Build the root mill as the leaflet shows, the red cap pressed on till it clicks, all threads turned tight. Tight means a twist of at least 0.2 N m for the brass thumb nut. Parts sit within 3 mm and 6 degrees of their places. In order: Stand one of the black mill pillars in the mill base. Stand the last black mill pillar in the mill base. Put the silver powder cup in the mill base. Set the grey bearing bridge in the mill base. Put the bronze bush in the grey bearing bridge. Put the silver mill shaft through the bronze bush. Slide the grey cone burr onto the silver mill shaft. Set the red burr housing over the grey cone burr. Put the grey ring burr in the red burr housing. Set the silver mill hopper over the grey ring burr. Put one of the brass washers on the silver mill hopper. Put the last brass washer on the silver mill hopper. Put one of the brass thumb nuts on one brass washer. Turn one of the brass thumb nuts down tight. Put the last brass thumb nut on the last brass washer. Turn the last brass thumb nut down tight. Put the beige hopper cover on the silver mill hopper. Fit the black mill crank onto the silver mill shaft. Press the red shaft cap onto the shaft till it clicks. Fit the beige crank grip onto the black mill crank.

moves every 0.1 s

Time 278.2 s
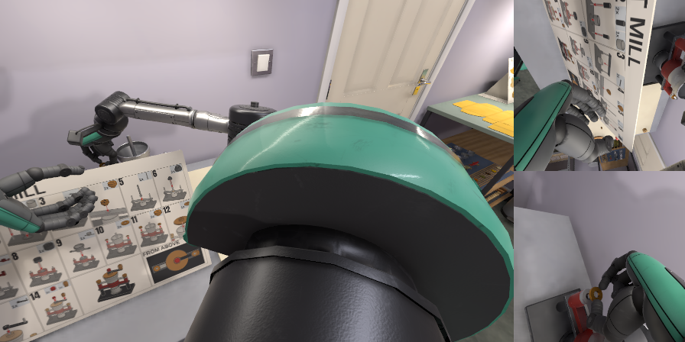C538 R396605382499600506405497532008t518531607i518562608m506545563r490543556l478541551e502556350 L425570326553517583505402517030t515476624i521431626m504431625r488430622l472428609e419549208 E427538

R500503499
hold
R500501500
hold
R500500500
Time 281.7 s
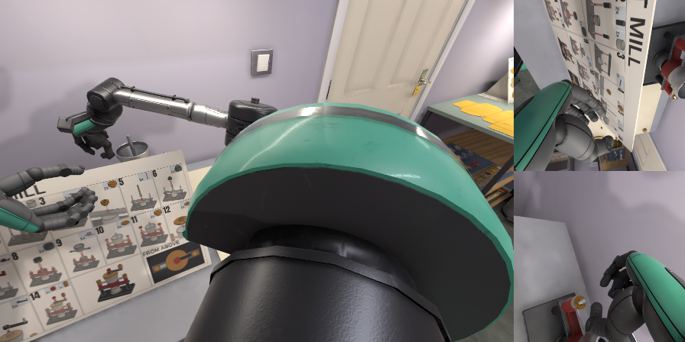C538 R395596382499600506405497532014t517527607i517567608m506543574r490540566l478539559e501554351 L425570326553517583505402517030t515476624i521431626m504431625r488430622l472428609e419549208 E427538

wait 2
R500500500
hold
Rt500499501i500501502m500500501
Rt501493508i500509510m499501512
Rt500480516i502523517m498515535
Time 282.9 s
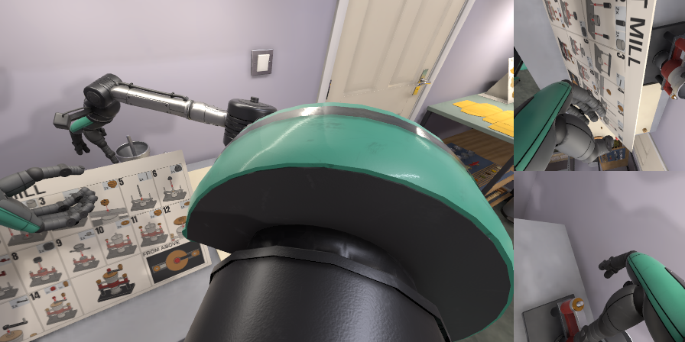C538 R395595382499600506405497532096t516490624i523605625m506599626r490540566l478539559e501553350 L425570326553517583505402517030t515476624i521431626m504431625r488430622l472428609e419549208 E427538

hold
hold
hold
R504495498t500505501i500495501m500494500
R509489496t500511501i500489501m500488500
R520482492500502500500t500513501i500488501m500488500
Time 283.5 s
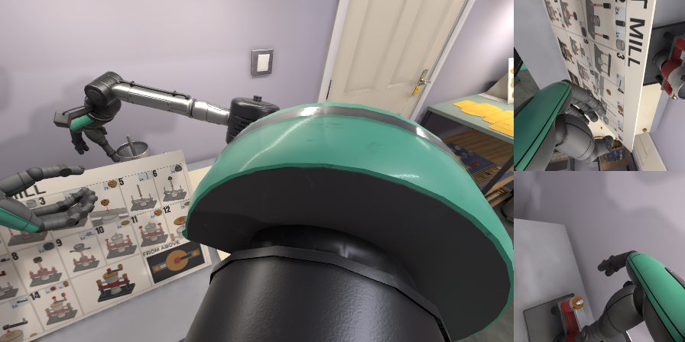C538 R396593381499600506405497531091t515493624i523599626m506600625r490540566l478539559e503553351 L425571325553517583505402517030t515476624i521431626m504431625r488430622l472428609e420549208 E427538

R532477489499505500500t500513500i500489500m500488500
R542476488499507500500t500512500i500489500m500488500
R549478489499508499500t500513500i500489500m500488500
R553485493498508499500t500513500i500489500m500488500
R555492498498508499500t500511500i500489500m500489500
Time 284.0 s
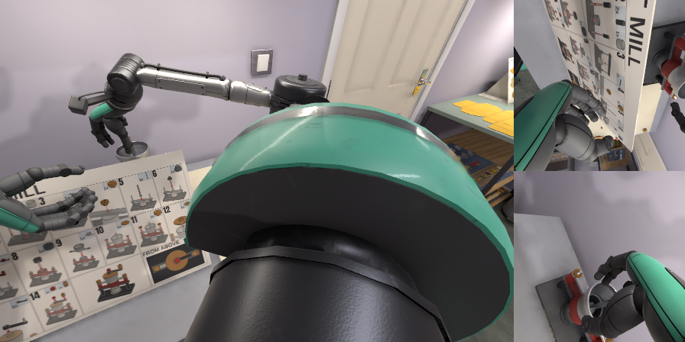C538 R417583376499600506409497542052t515514624i523581626m506580625r490540566l478539559e525541354 L425570326553517583505402517030t515476624i521431626m504431625r488430622l472428609e419549208 E427538

R556501502498508500500t500502500i500499500m500499500e551463490
R556507505498509500500t500506499i500497499m500497499r500501498l501500499
R555511508498509500500t500502500i500497500m500498500r500501500l501500501
R554514507499508499500t500501500i500497500m500498500l500500501
R553516501499508500500t500505500i500496500m500496500r500500499l500500499
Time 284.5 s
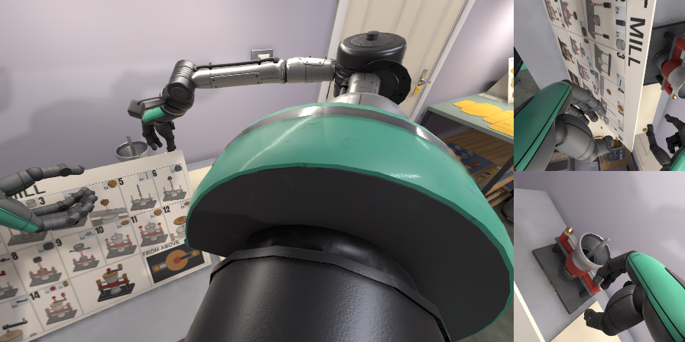C538 R445586379499600505417497555038t515521624i523574625m506574625r490541566l479539560e548523345 L425570325553517583505402517030t515476624i521431626m504431625r488430622l472428609e419549208 E427538

R553518494498509500500t500501500i500499500m500499500r500499500l500499500
R550521486498509500500t500505499i500497499m500498499r500500499l500500499
R546524481499508500500t500498500i500501500m500501500r500500501l500500501
R542528478499508500500
R540530477499508499500e520499481
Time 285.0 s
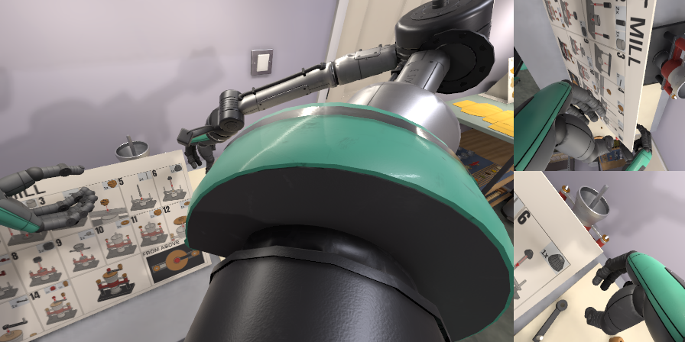C538 R470598372499600503426497567035t515523624i523573625m506573625r490540566l479539559e562512332 L425570326553517583505402517030t515476624i521431626m504431625r488430622l472428609e419549208 E427538

R539533476499508499500
R538534477499508500500t500499500
R537536477499509500500
R535537478499508500500
R530537480499506500500
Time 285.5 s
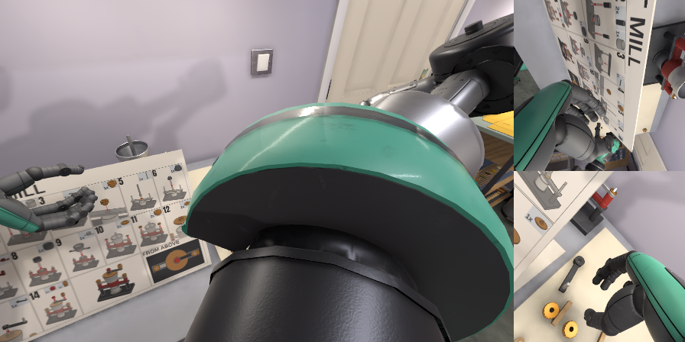C538 R489616360499600502437498577037t515521624i523573625m506573625r490540566l479539560e573518323 L425570325553517583505402517030t515476624i521431626m504431625r488430622l472428609e419548208 E427538

R524536484499504500500
R515528490
R507519496
R502510499
hold
